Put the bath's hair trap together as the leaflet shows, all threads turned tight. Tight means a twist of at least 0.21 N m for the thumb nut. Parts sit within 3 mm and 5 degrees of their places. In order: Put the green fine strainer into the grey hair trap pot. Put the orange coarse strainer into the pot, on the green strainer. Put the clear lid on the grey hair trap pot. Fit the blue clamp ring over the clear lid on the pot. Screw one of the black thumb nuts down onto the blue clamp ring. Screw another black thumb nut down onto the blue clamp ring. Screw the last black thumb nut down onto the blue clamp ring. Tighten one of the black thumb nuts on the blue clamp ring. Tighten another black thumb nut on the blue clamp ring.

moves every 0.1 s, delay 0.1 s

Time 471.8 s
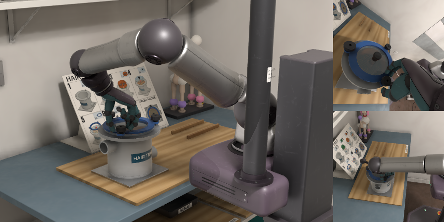C517 R466621609500600500588500548039t514519624i524574625m506573625r490541563l478539557e496543527

Rr500500502
Rr500500502
Rr500500502l500500502
hold
R501497500t501490500i500511500m500511500
R501492500
R501482500501497500500i500508500
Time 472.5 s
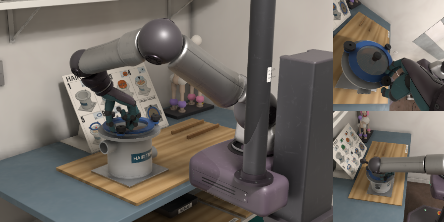C517 R466620609500600500588500548049t515515624i524579625m506579625r490541566l479539559e497543527

R502471500502493501500m500503500
R502460500504485503500
R503452499506475505500
R503448499507467506500
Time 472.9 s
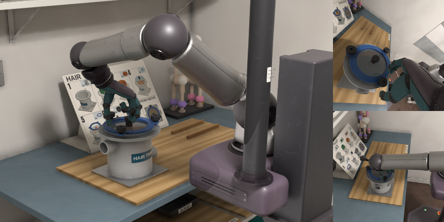C517 R466611609499600502583500556059t515510624i524584625m506584625r490541566l479539559e504537525

R503448499507462507500
R503454500506465507500
R503464500505472507500
R502477500503481505500
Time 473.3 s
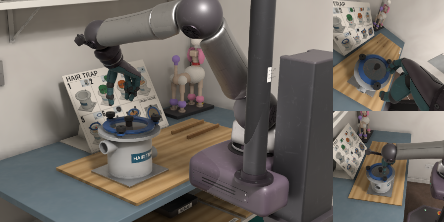C517 R466595609489599507555500583060t515510624i524584625m506584625r490541566l479539559e524524522

R502488500
hold
hold
hold
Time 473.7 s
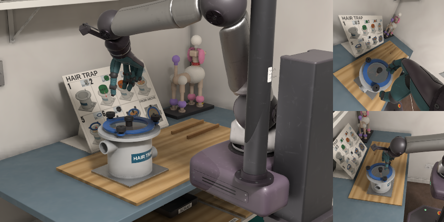C517 R466591609485599507544500590060t515510624i524584625m506584625r490541566l479539559e530522522

hold
hold
hold
hold
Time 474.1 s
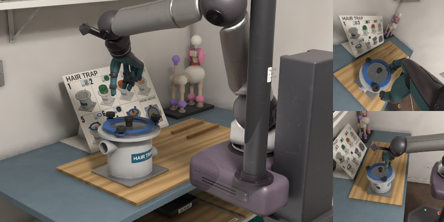C517 R466591609485599507544500590060t515510624i524584625m506584625r490541566l479539559e530522522

hold
hold
hold
hold
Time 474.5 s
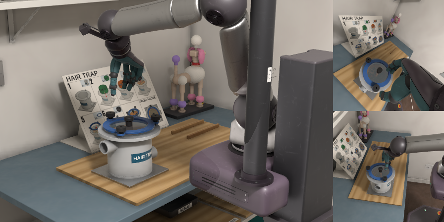C517 R466591609485599507544500590060t515510624i524584625m506584625r490541566l479539559e530522522

done
